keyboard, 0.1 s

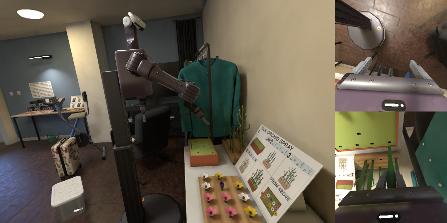R 256 397 1157, 60 80 -4, 7 0 100, 24. L -255 404 1447, 0 100 0, -14 0 99, 110. Base. Camera 614, -2 24 97, 99 10 0

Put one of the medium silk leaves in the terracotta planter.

R> x24
